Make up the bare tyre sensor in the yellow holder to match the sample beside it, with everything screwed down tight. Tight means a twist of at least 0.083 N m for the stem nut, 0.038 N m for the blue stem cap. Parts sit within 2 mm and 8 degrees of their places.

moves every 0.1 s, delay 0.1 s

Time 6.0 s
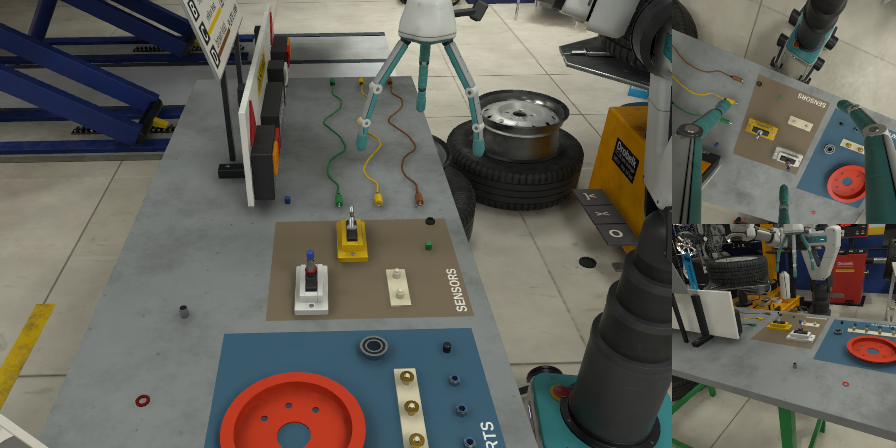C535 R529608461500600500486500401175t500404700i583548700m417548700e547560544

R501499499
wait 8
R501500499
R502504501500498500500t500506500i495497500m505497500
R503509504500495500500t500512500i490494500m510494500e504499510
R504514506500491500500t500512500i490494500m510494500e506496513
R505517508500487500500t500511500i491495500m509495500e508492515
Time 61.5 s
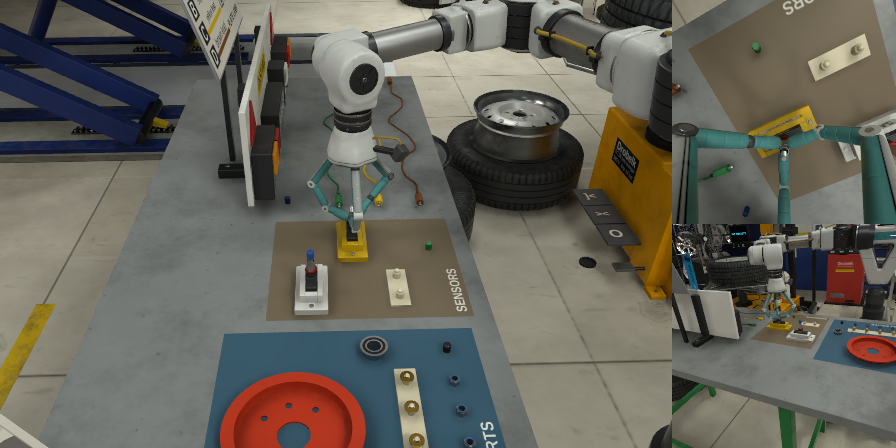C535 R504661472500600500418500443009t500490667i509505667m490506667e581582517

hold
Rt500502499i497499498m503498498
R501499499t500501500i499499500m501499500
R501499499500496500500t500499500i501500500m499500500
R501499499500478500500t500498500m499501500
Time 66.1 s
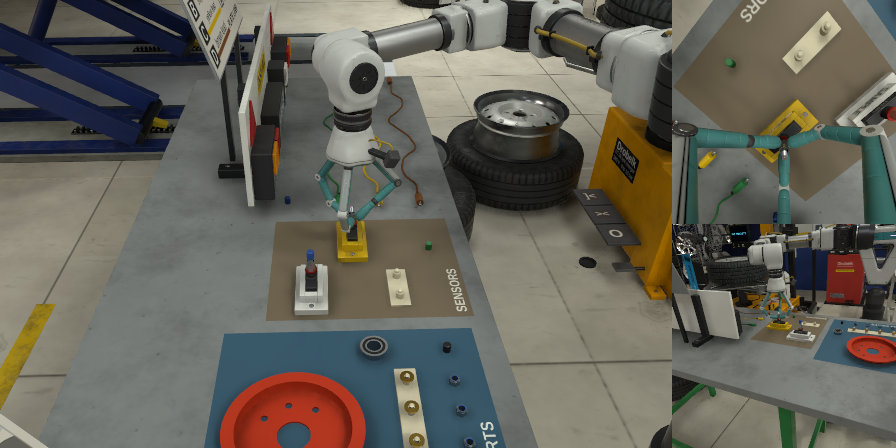C535 R504661472500600500404500472011t500488668i510506668m489506668e581581517

R501499499501522500500m504498498
R501498499500543500500
R501499499500559500500
R501499499500564501500m503497498e500497500
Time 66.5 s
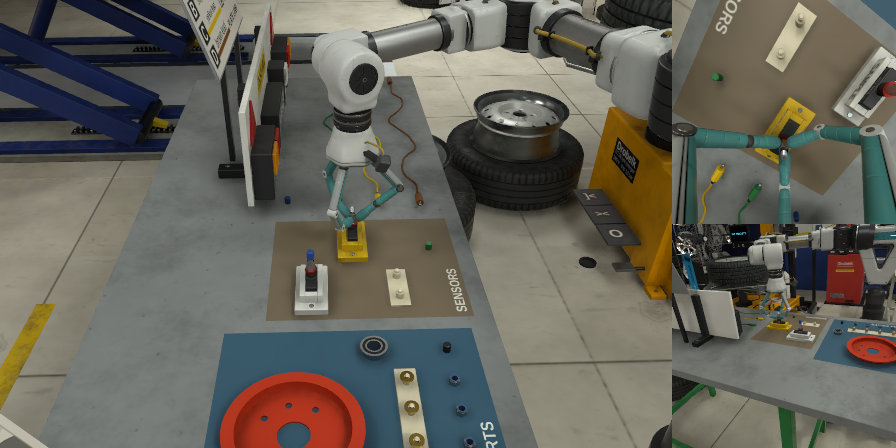C535 R504661472500600500400500503010t500489667i510506667m491506667e581581517

R501499498500565500500i497499498m503497498
R500498498500565501500t500503498i496499498
R501498499500565500500
R501499499500565500500
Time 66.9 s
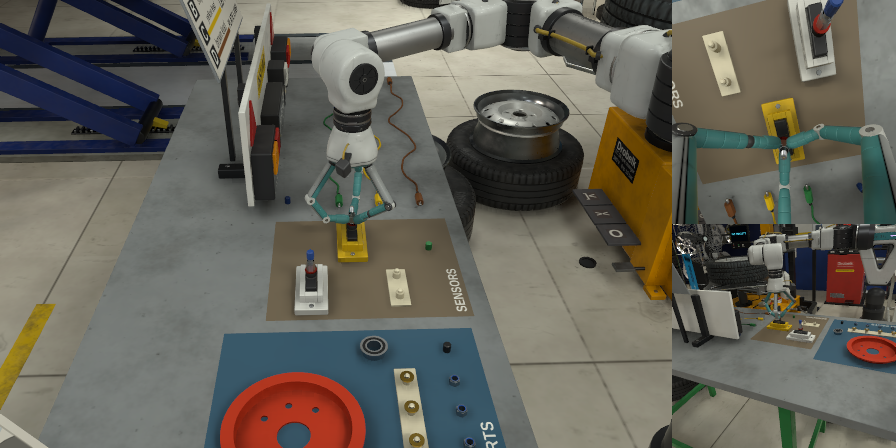C535 R504661472500600500432500573009t500489666i509505667m491506667e581581517

R501499499500565500500t500502499
R501499499500565500500
R501498499500565500500m503496498
R501498499500566500500
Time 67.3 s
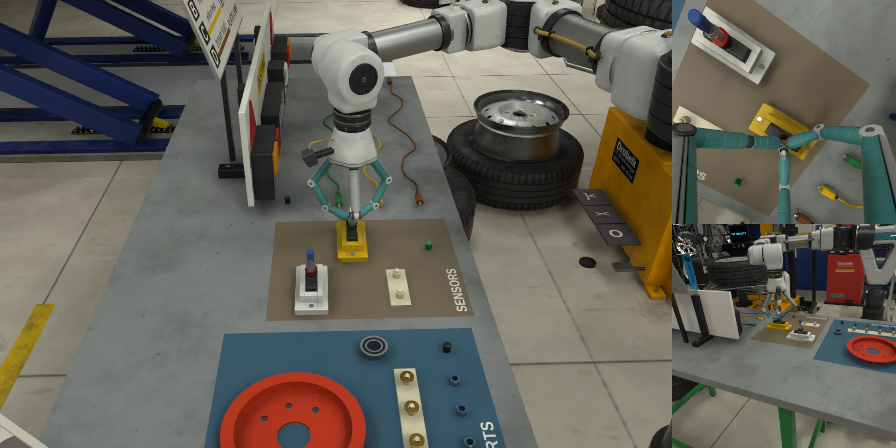C535 R504661472500600500504500600009t500489666i509505667m491506667e581581517

R500498499500566500500
R500499500501565500500e500499500
R501499500501565500500
R501499499501565500500
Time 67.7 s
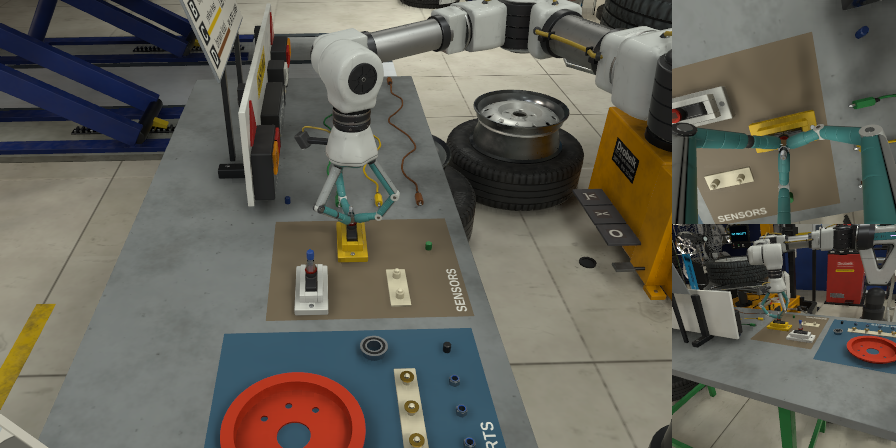C535 R504661472500600500575500567009t500489666i509505667m491505667e581582517

R501499499500565501500
R501499499500565500500
R501498500500565500500
R501498500500566500500e500499500
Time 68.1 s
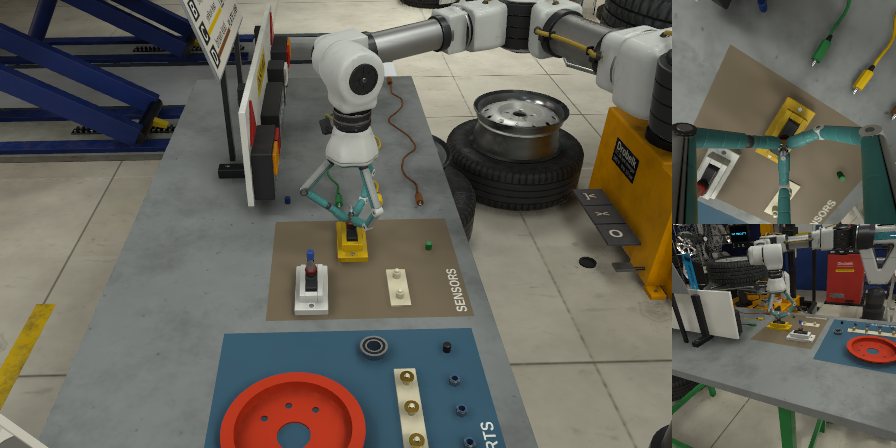C535 R504661472500600500600500494008t500489666i509505667m491505667e581582517

R501498499500566500500
R502498499500565500500
R502499499500565500500
R502499499500565500500
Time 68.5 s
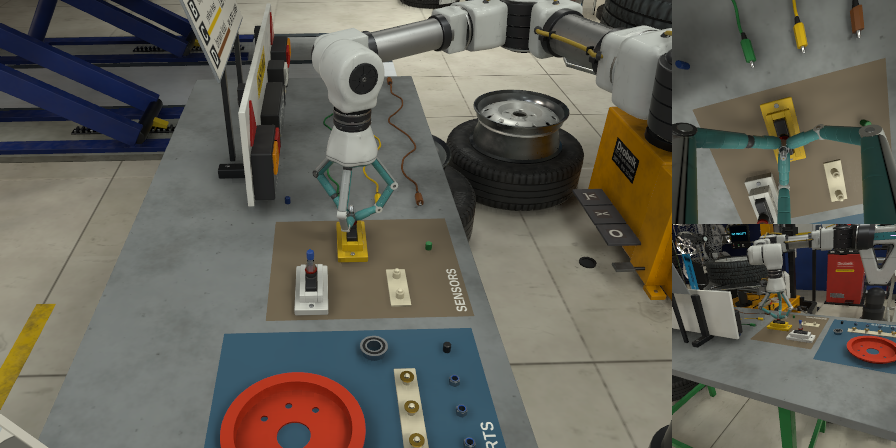C535 R504661472500600500565500424008t500489666i509505667m491505667e581581517

R502499499500565500500
R501498499500565500500e500498500
R501499499500565500500
R501499498500566500500
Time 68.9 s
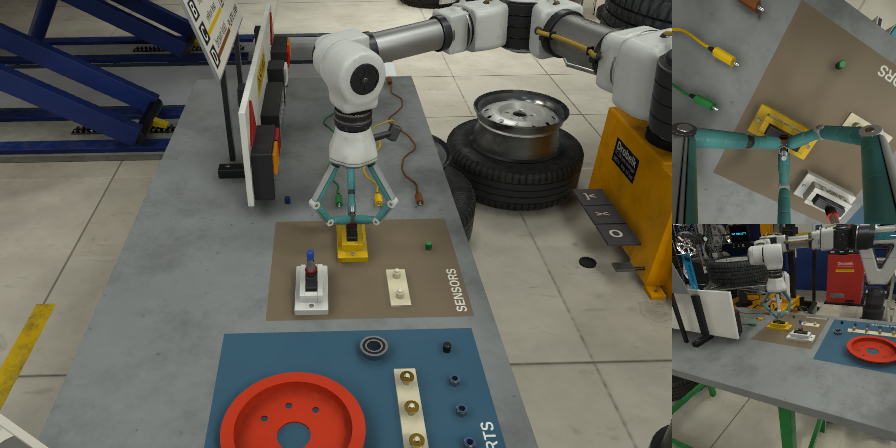C535 R504661472500600500492500400008t500489666i509505667m491505667e581582517

R502499498500566500500
R501498498500562500500
R501498499500543500500
R501499499500522500500
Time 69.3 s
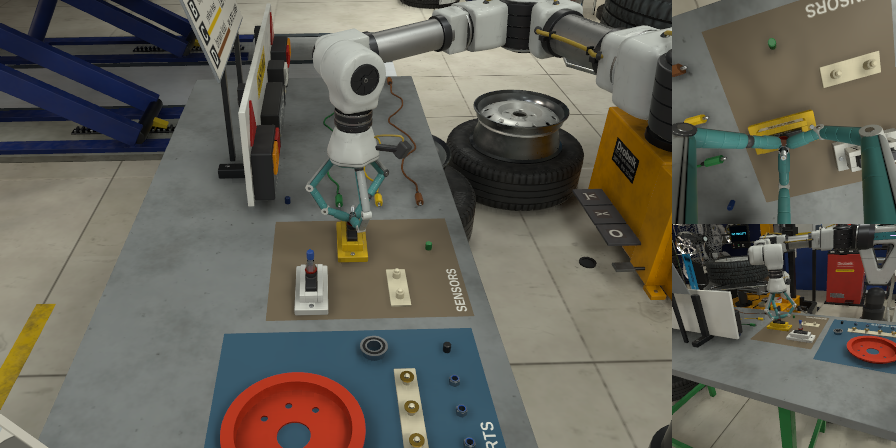C535 R504661472500600500424500435009t500489667i509505667m491505667e581582517

Ri497500499m502497499
Rt500501500i498500499
hold
Rm501498499
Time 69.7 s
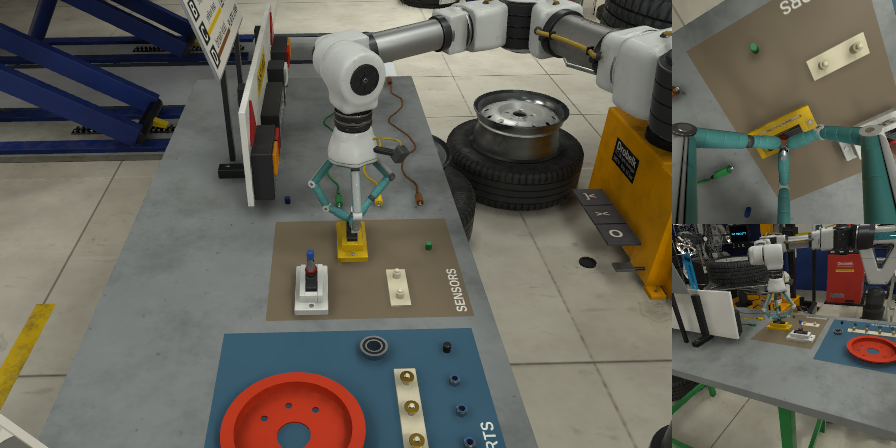C535 R504661472500600500417500444009t500489667i509505667m491505667e581582517

Ri499500500m501500500
R501498499500496500500t500500499i501500500m500501500
R501498499500477500500t500499500i501501500m499501500
R501498499500456500500t500498500i502501500m498501500
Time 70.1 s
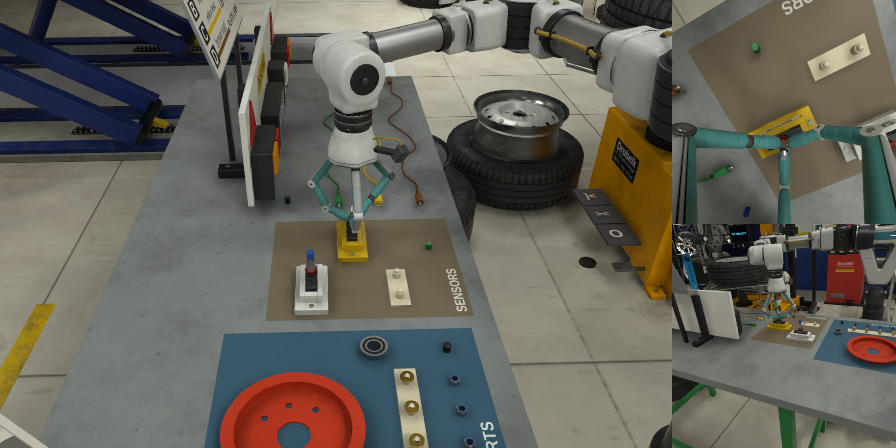C535 R504661472500600500419500441010t500488667i510506667m490506667e581582517

R501499499500441500500t500497500i502501500m498501500e500498500
R501499500500436500500
R500499500500435500500t500499500
R501498499500435500500m499500500
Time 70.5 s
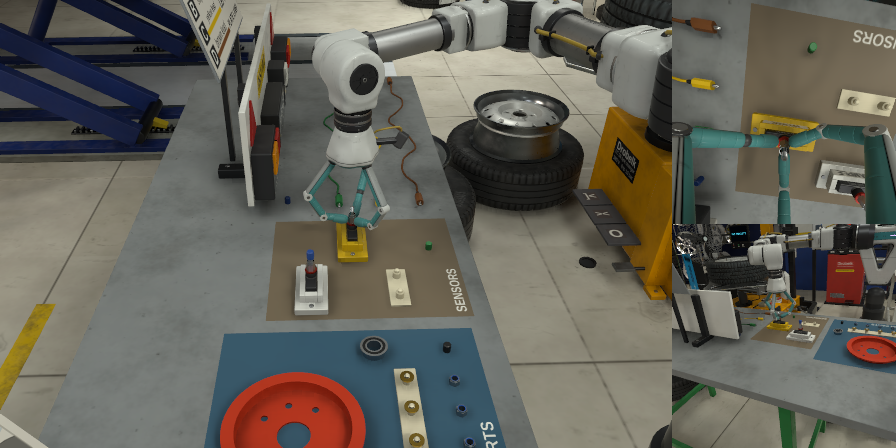C535 R504661472500600500475500403016t500485667i512507667m488507667e581581517

R501498499500435500500i501501500
R501498499500435501500
R501499499500435501500t500499500m499501500
R500499499500435501500e500498500
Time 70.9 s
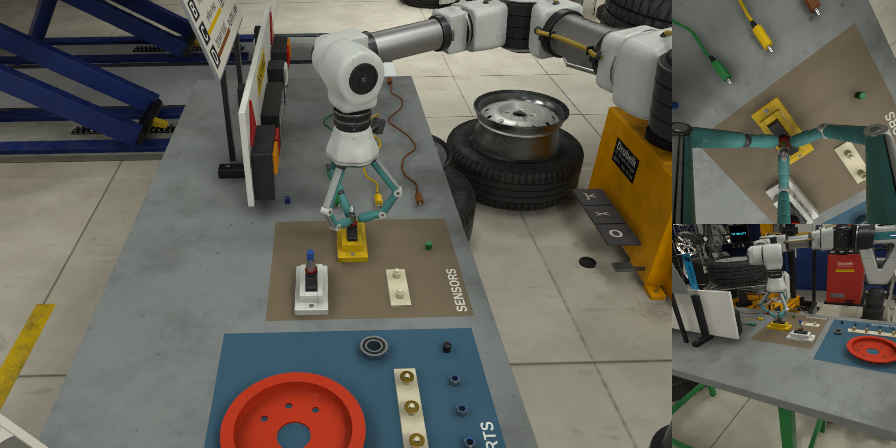C535 R504661472500600500552500414017t500485667i513508667m487507667e581582517

R500499499501435500500
R500498499501435500500
R501498499500435500500
R501498499500434500500
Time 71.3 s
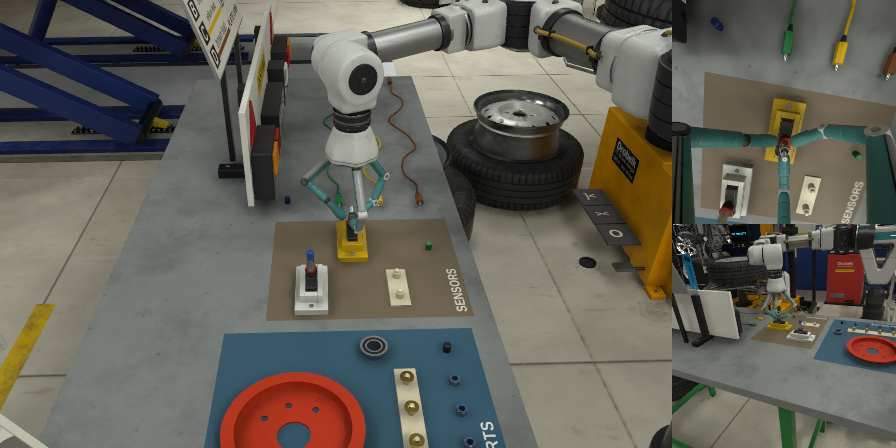C535 R504661472500600500597500477018t500485667i513508667m487508667e581581517

R501498499500434500500
R501499498500435500500
R501499498500435500500
R501498498500435500500e501496501
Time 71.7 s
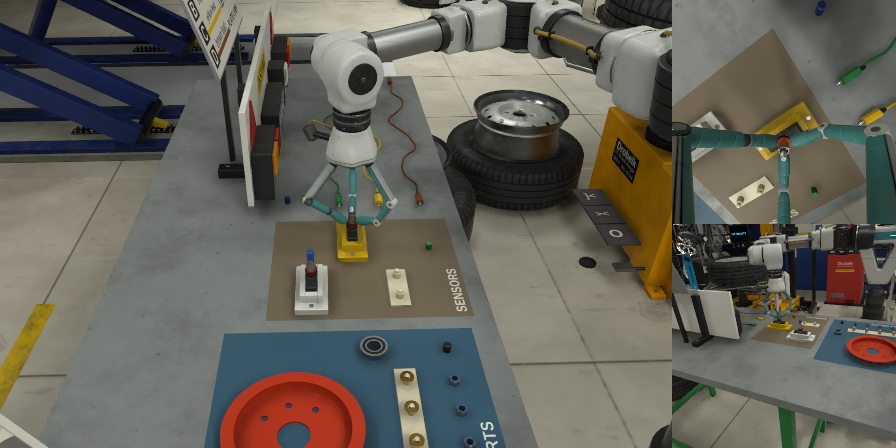C535 R504661472500600500584500553018t500485667i513508667m487508667e581582517

R501498499500435501500
R501498499500435501500
R502499499500435500500
R501499499500434500500
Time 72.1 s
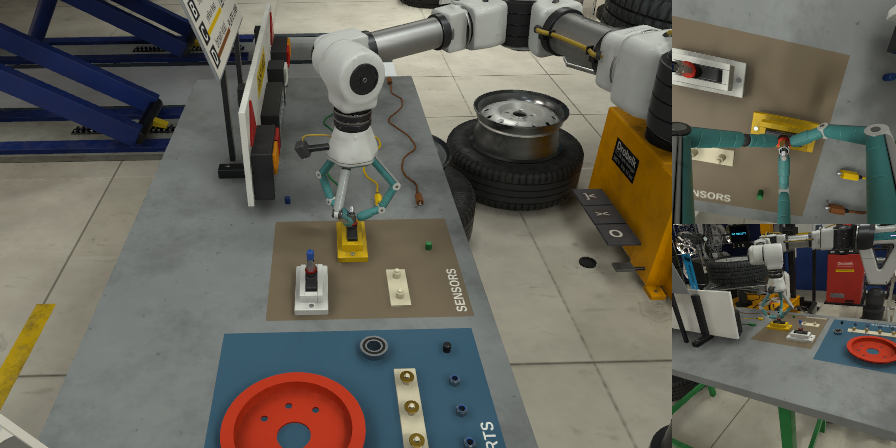C535 R504661472500600500521500598018t500485667i513508667m486508667e581581517

R501498499500434500500
R501498499500435500500
R502498499500435500500
R502499499500435500500
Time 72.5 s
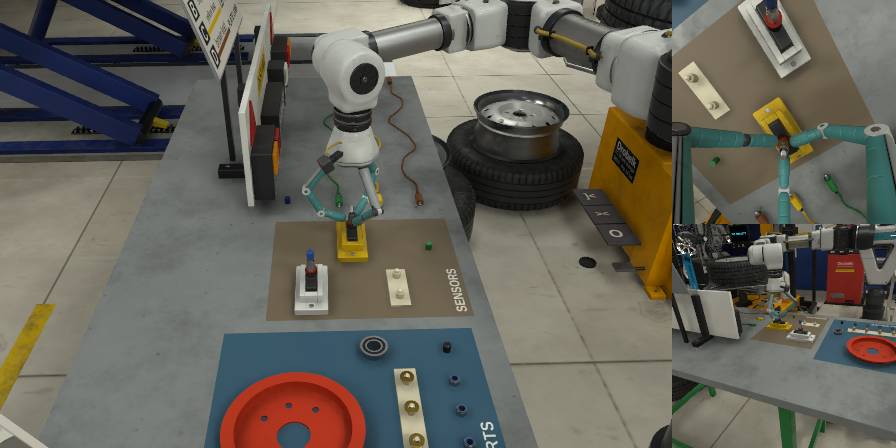C535 R504661472500600500445500583018t500485667i513508667m486508667e581581517

R501499499500435500500
R501498499501435500500e500499500
R501498499501435500500
R501498499500438500500
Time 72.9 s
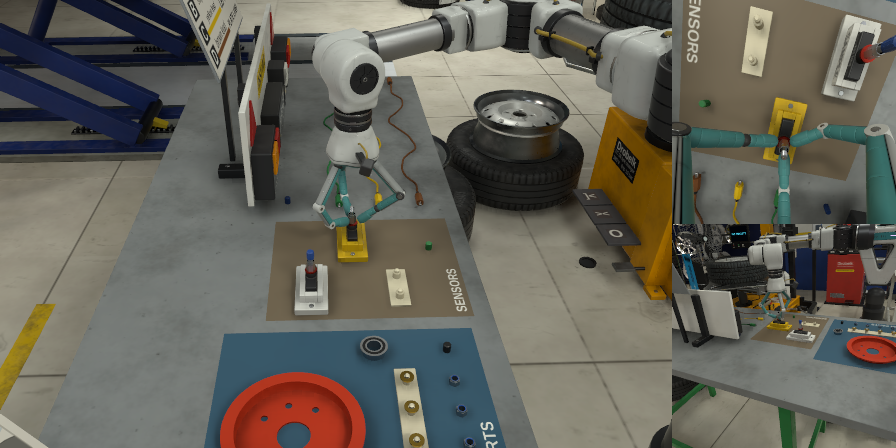C535 R504661472500600500402500519018t500485667i513508667m486508667e581582517

R501499499500457500500
R501499499500478500500
hold
hold
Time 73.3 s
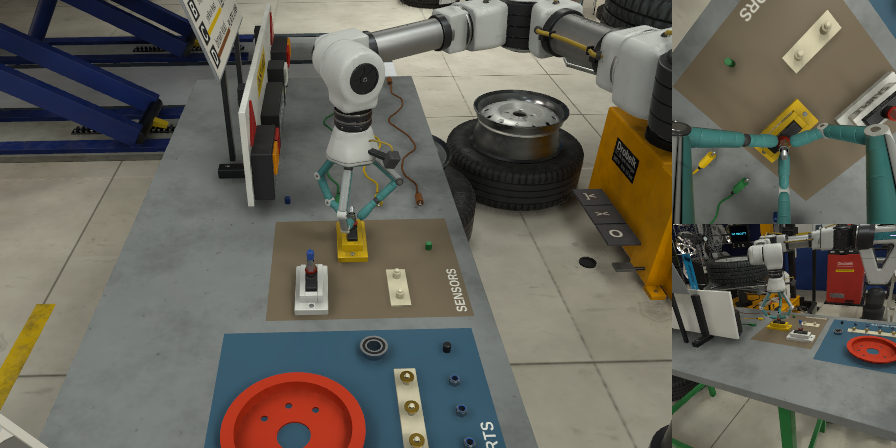C535 R504661472500600500404500471018t500485667i513508667m486508667e581581517

hold
Rt500502500i498498500m502499500
Rt500504500i496497500m504497500
hold
Rt500504500i496498500m504498500
Rt500500501i499500500m501500500
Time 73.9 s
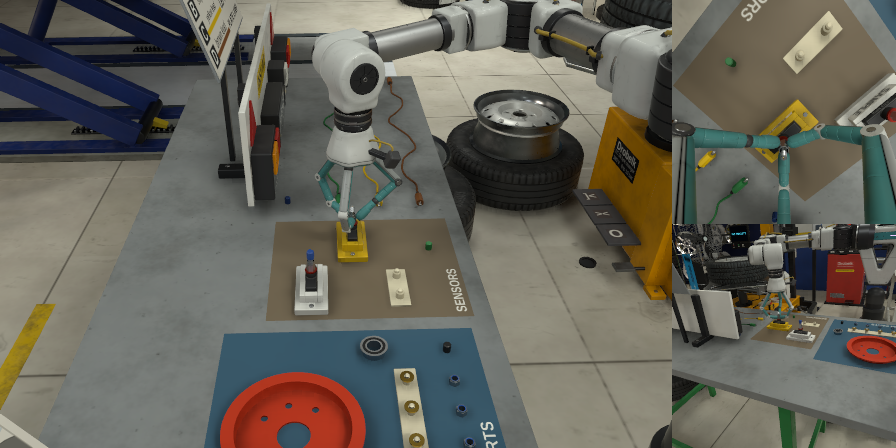C535 R504661472500600500404500471011t500488667i510506667m489506668e581581517

Rt500502499i497498498m503498498
R501499499500503500500t500503498i495498497m505497497
R501499499500522500500t500503497
R501499499500543500500t500504498i495498498
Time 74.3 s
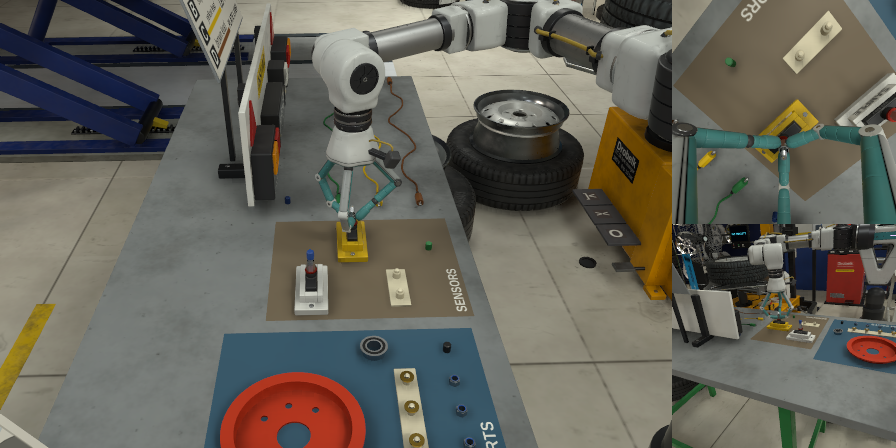C535 R504661472500600500404500472009t500489667i509505667m490506667e581581517

R501498499500559500500i495497498e500498500
R501498499500564500500t500503499
R501498499500565500500
R501499499500565500500
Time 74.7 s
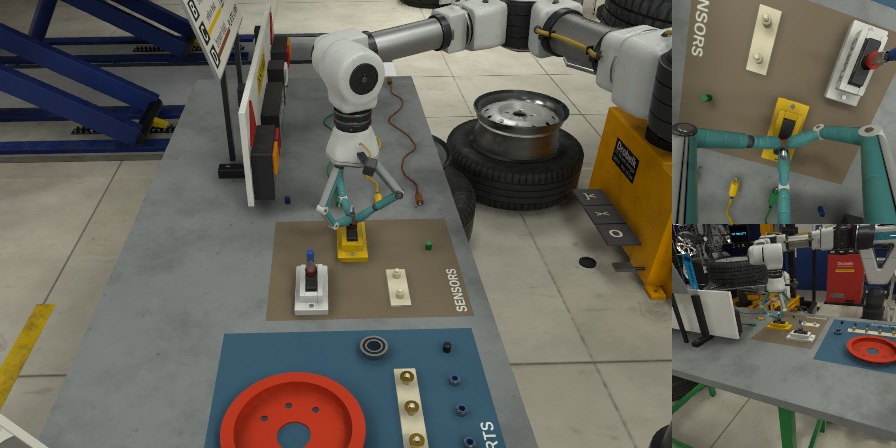C535 R504661472500600500405500531009t500489667i509505667m490506667e581581517

R501499499500565500500
R500499499500565500500
R501499499500565500500
R501499499500565500500
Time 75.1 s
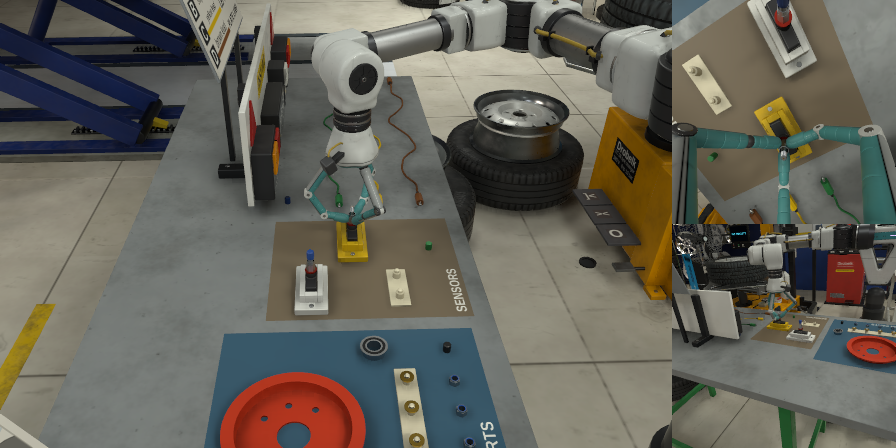C535 R504661472500600500456500590009t500489667i509505667m490505667e581581517

R501498499501566500500e501497501
R501498499501566500500
R500498499501565500500
R501499499500565500500
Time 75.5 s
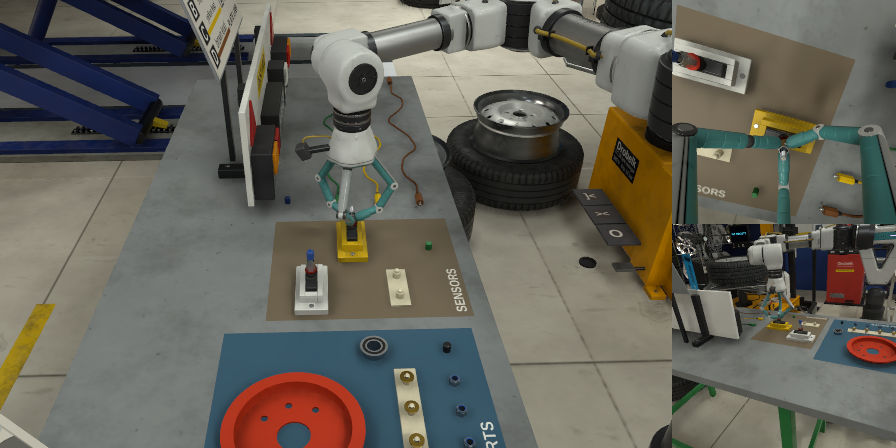C535 R504661472500600500533500594009t500489667i509505667m490505667e581581517

R501499499500565501500
R501499499500566501500
R501499499500565500500
R501499499500565500500
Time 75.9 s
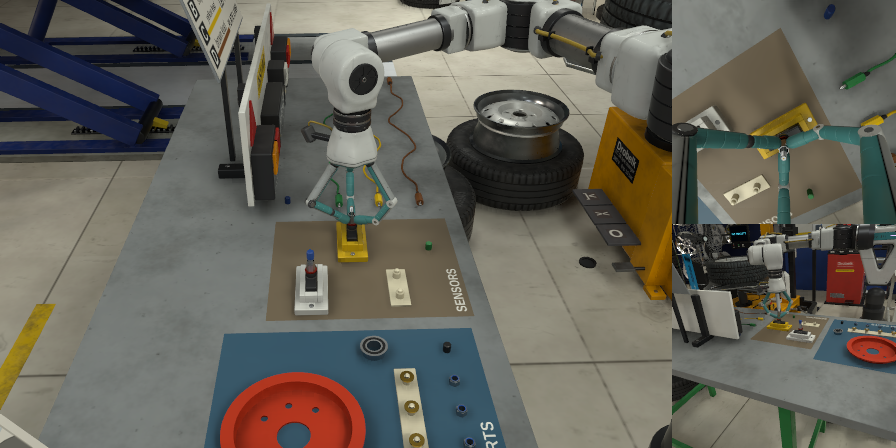C535 R504661472500600500591500542009t500489667i509505667m490505667e581581517

R501499499500565500500
R501499499500566500500e500497500
R501499500500566500500
R501498499500565500500
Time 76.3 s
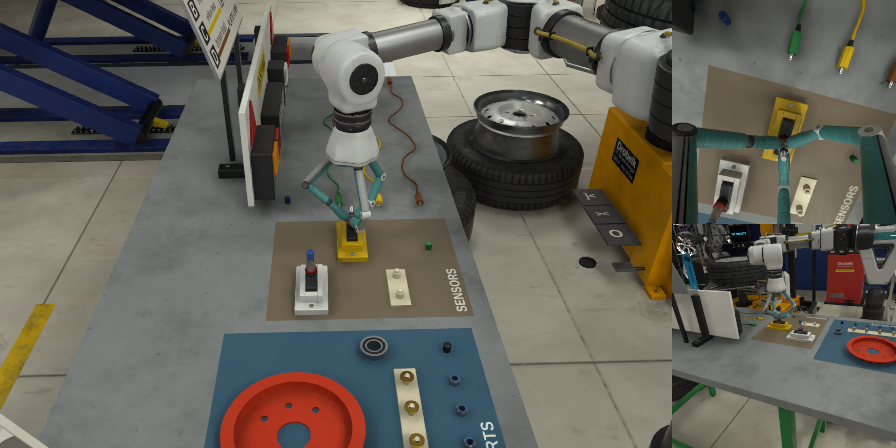C535 R504661472500600500594500465009t500489667i509505667m490505667e581582517

R502499499500565500500
R502499499500565500500
R502499499500565500500
R501498499500565500500
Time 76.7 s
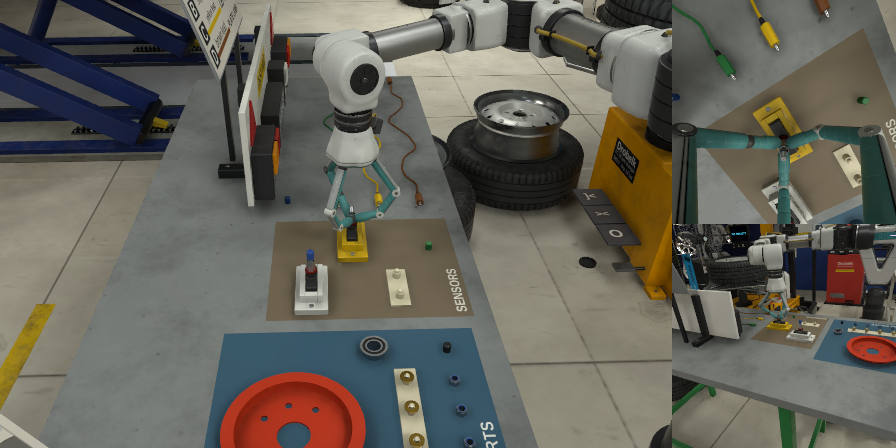C535 R504661472500600500540500408009t500489667i509505667m490505667e581581517

R501499499500566500500
R501499499500566500500
R501499499500565500500e500499500
R501499499500561500500
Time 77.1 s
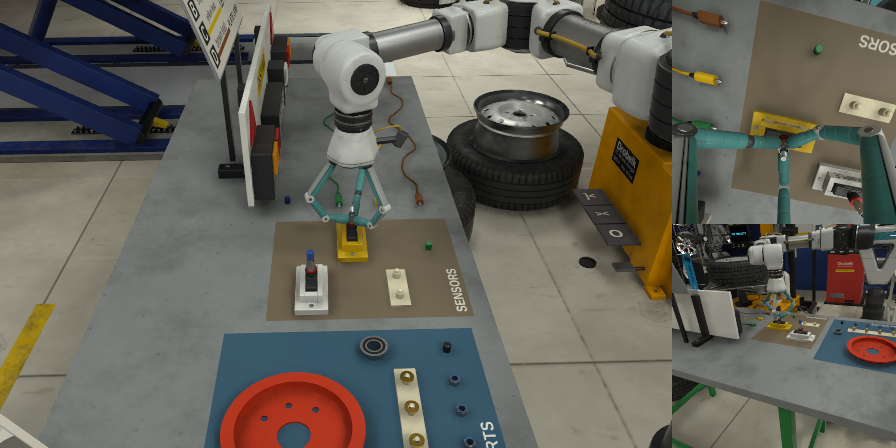C535 R504661472500600500462500407009t500489667i509505667m490505667e581582517

R501499499500543500500
R501499499500522500500
R501499499500507500500
hold
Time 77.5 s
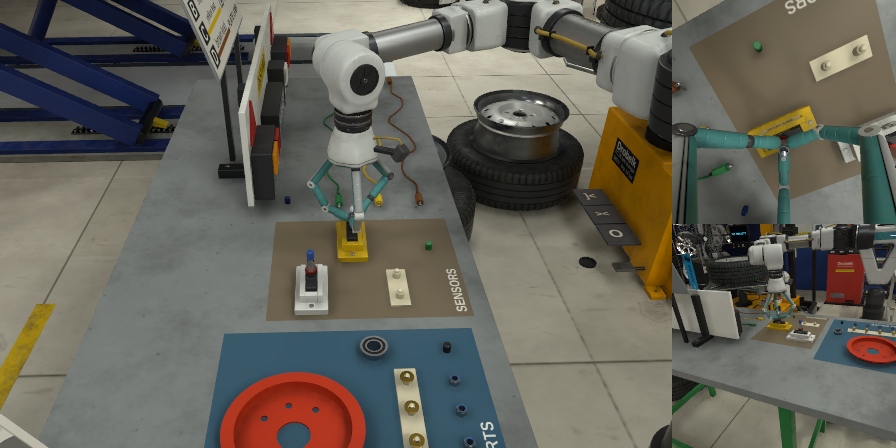C535 R504661472500600500418500442009t500489667i509505667m490505667e581581517

hold
Rt500502499i496498498m504498499
R502498499500496500500t500501499i499499499m501499499
R502498499500477500500t500499500i501500500m499500500
R501498499500457500500t500499500i501501500m499501500
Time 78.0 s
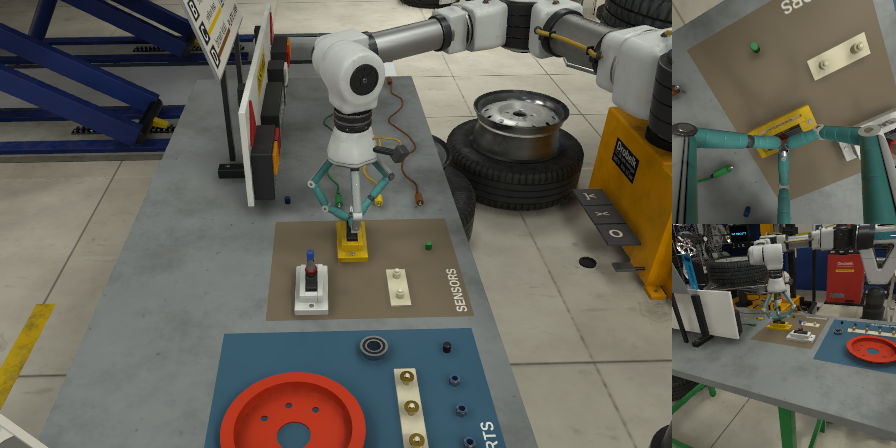C535 R504661472500600500418500442009t500489667i509505667m490505668e581581517

R501499499500442500500t500498500i502501500m498501500
R500499499500436500500t500497500i502501500m498502500
R501499499500435500500i502501500e500499500
R501498499500435500500i502501500
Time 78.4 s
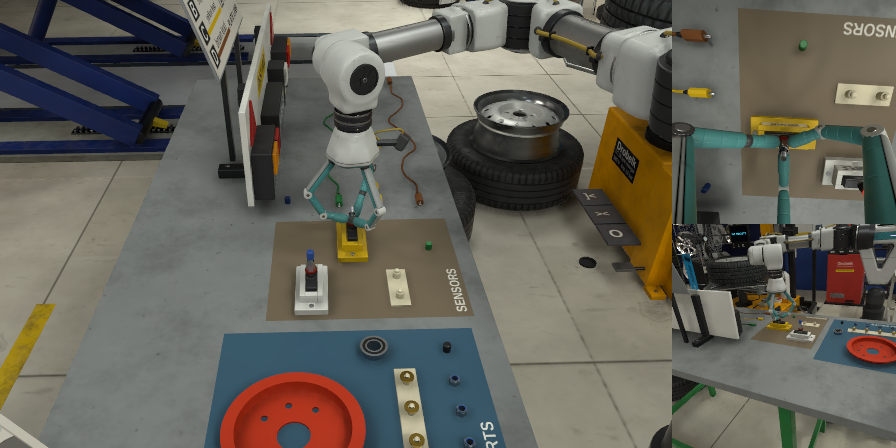C535 R504661472500600500466500406014t500486667i511506668m488507668e581582517

R501498499500435500500
R500498499500435500500
R500499499500435501500
R500498499500435501500
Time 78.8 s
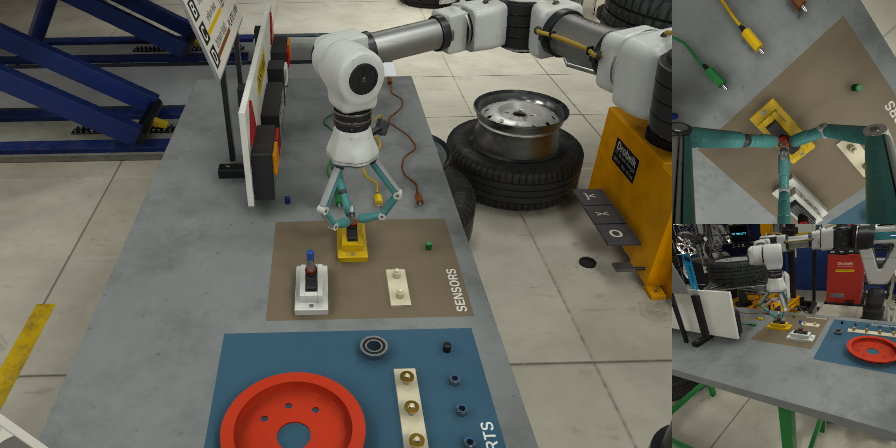C535 R504661472501600500543500410017t500485667i513507668m487508668e581582517

R501498499500434501500e502497501
R501498499501434500500
R501498499500435500500
R501499499500435500500
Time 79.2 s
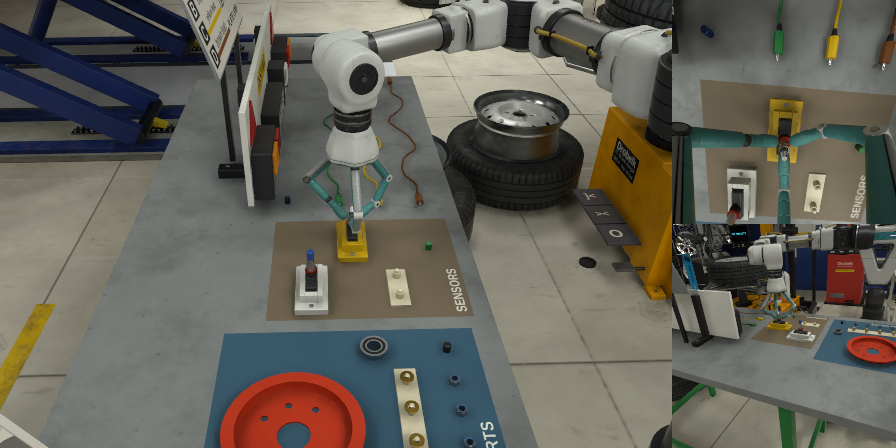C535 R504661472500600500595500468017t500485667i513507668m487508668e581581517

R501499499500435500500
R501499499500435500500
R501498498500435500500
R501498498500435500500
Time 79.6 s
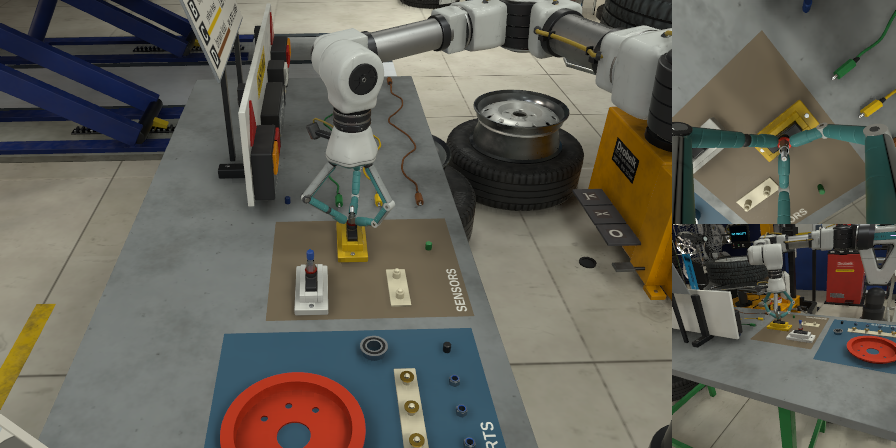C535 R504661472500600500589500545017t500485667i513507668m487508668e581581517

R501498498500435501500
R501499499500435500500e500498500
R501499499500435500500
R501498499500435500500
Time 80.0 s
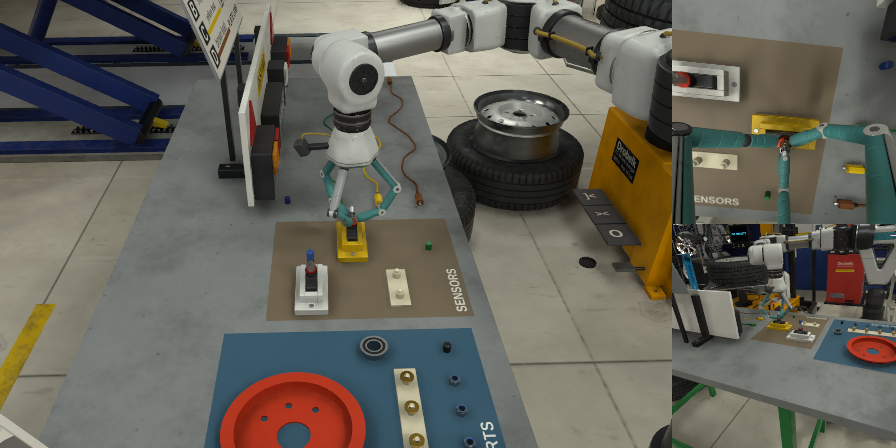C535 R504661472500600500531500595017t500485667i513507668m487508668e581582517

R501498499500434500500
R501498499500434500500
R501499499500435500500
R501499499500435500500
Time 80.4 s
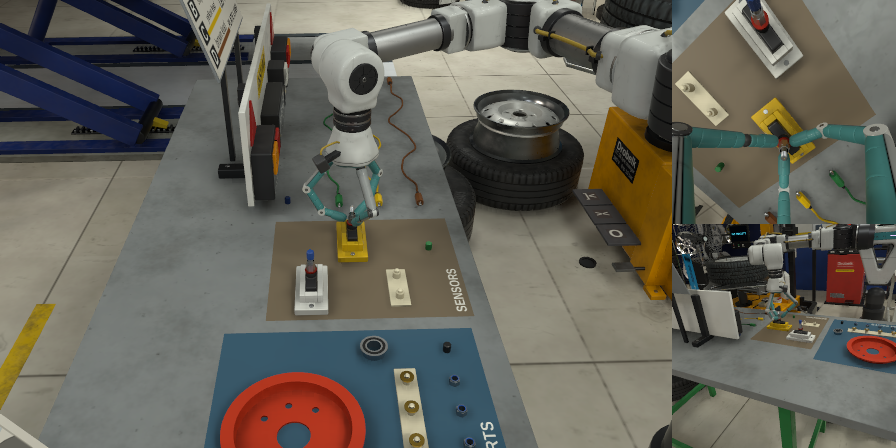C535 R504661472500600500453500588017t500485667i513507668m487508668e581581517

R502499499500435500500e502498501
R502498499500435500500
R501498499500435500500
R501498499500438500500
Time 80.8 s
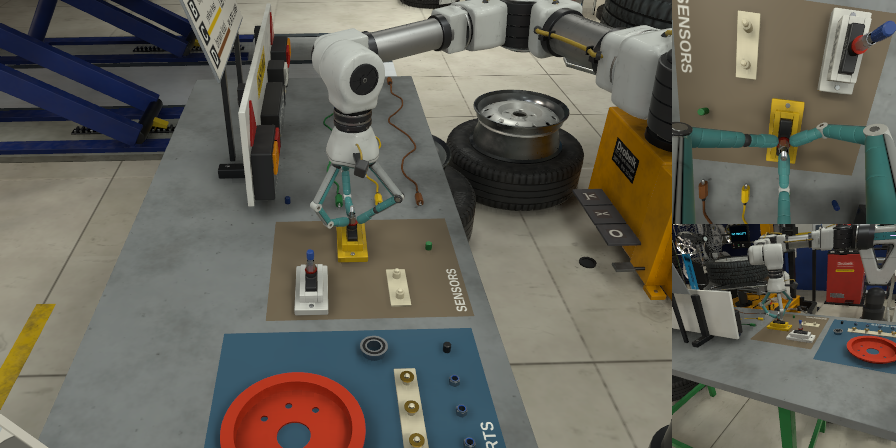C535 R504661472500600500404500529017t500485667i513507668m487508668e581581517

R501499499500457500500
R502499499500478500500
hold
R501498499
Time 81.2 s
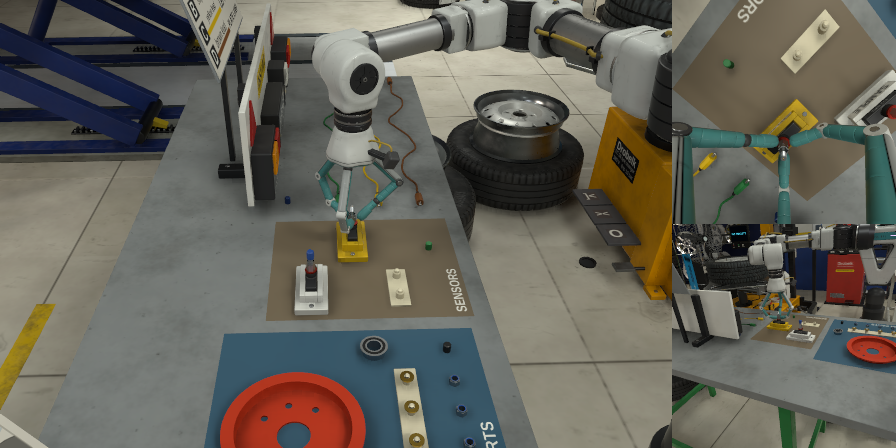C535 R504661472500600500404500472017t500485667i513507668m487508668e581581517

hold
Rt500502501i497499500m503498500
Rt500504501i495498500m505497500
Rt500505500i496497500
Rt500502500i496497500m500500499
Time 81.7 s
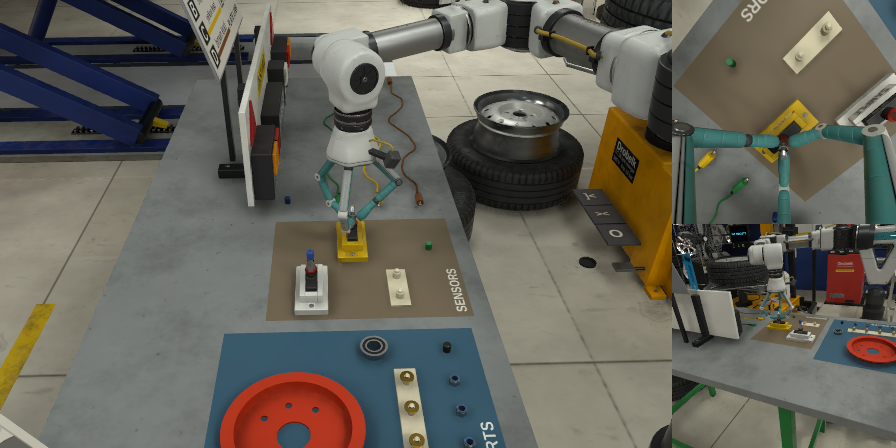C535 R504661472500600500404500471013t500487668i511506668m489506668e581581517

Rt500502498i498498498m503498498
Rt500503497i496498496m505497496
R501499499500504500500i497499497m505497497
R501499499500522500500m504498498
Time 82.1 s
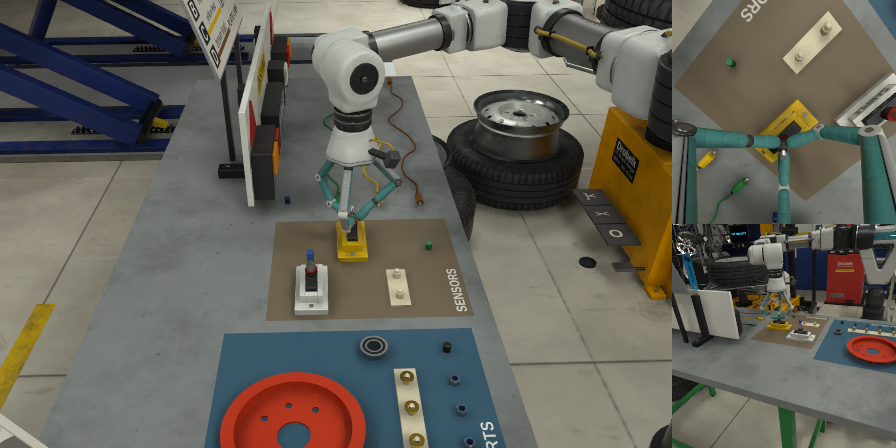C535 R504661472500600500404500471010t500488667i509506667m490506667e581581517

R501498499500543500500t500502499
R501498499500558500500
R501498499500563500500t500503499i497498499e500498500
R501499499500564500500i496498498m503497498
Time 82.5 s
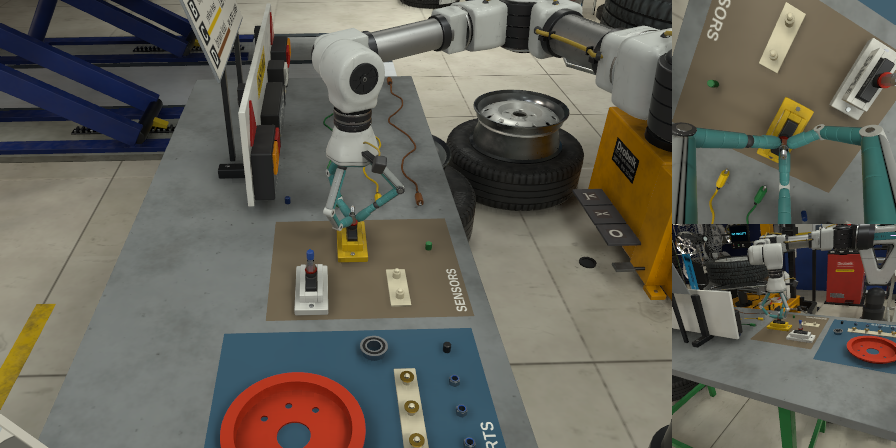C535 R504661472500600500401500512009t500488667i509506667m491506667e581582517

R500499499500565500500
R501499499500565500500
R501499499500565500500
R501499499501564500500t500503498
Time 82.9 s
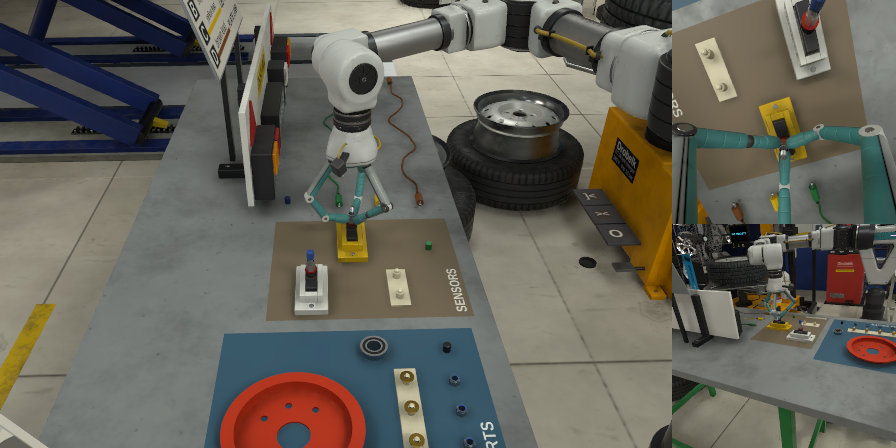C535 R504661472500600500439500579009t500489667i509505667m491506667e581581517

R501498499501564500500
R500498499500565500500
R500499499500565501500e500497500
R501499499500565501500
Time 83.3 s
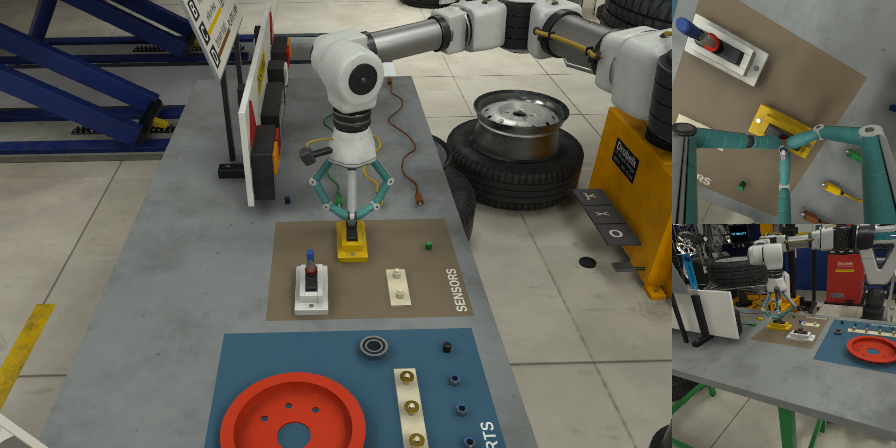C535 R504661472500600500512500599008t500489667i509505667m492506667e581582517

R501498499500565500500
R501498499500565500500
R501499500500565500500i495499498m502495499
R501499499500565500500t500502500i496500499m501496499
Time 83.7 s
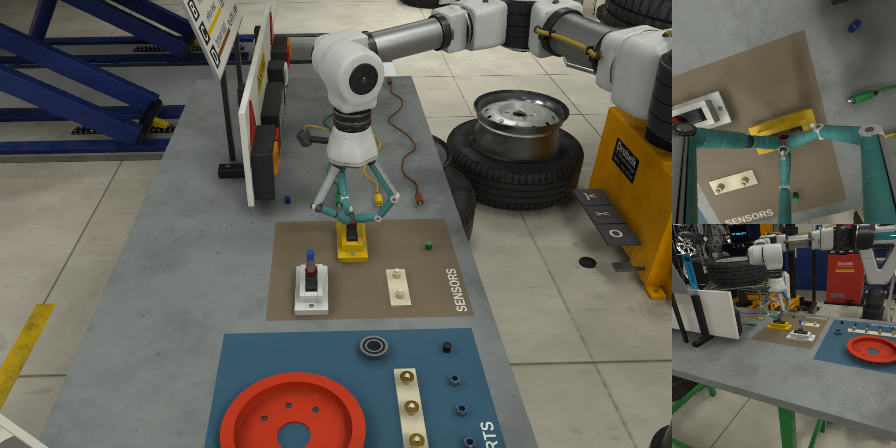C535 R504661472500600500579500561009t500489667i510505667m492506667e581581517

R502499499500565500500
R501499499500565500500i496501498
R501499499500565500500m502495498
R501499499500565500500e500498500
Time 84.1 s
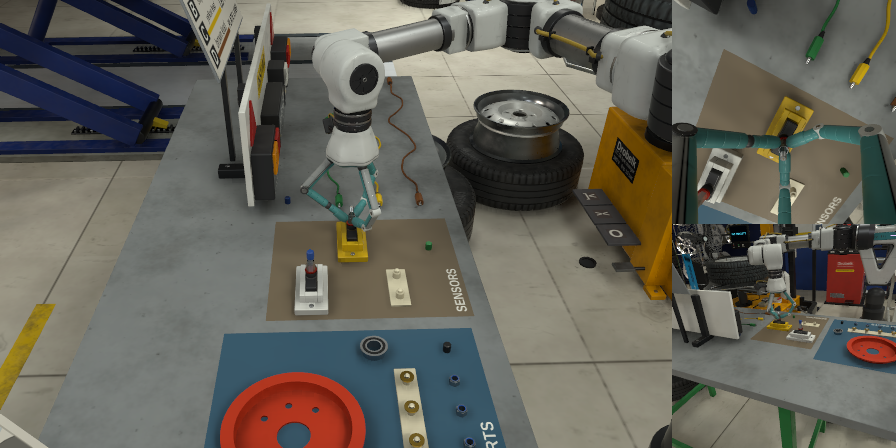C535 R504661472500600500599500486010t500488668i509505667m491506668e581582517

R501498499500561500500t500502498i497498498m503497498
R501498500500543500500t500503498i496498498m504497498
Rm503497498
Rt500502499i496501499m502497499
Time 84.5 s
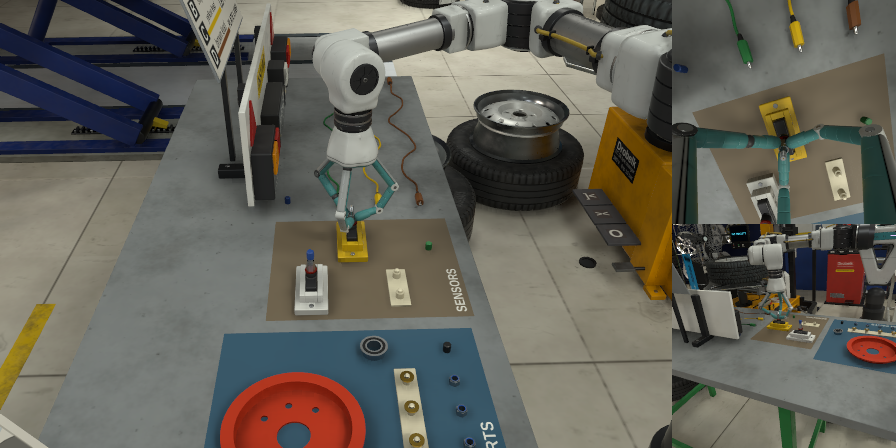C535 R504661472500600500566500425009t500489667i510505667m491506667e581581517

hold
Rt500503498i495501498m502495498
Rt500505497i493499497m505494496
Rt500509495i488495494m510491493
R501499499500502500500t500513492i484492490m515488489
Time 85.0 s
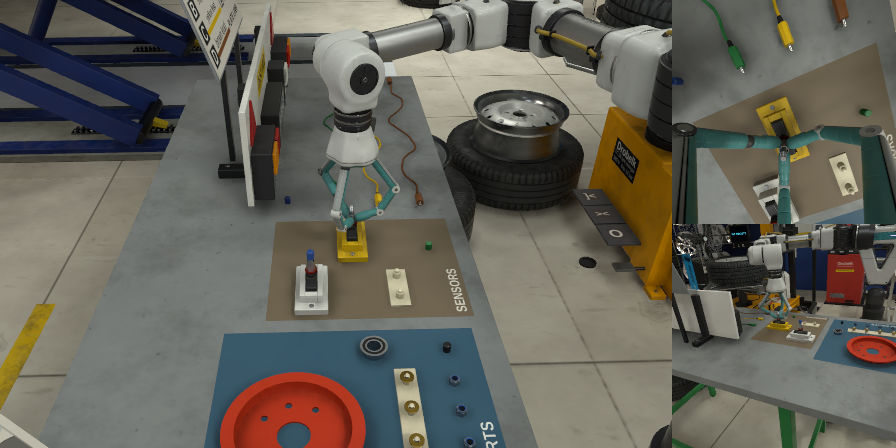C535 R504661472500600500562500421009t500489667i509506667m491506667e581581517

R501499499500510500500i483492490
R501499499500518500500
R501498499501523500500m515489489
R501499499501525500500
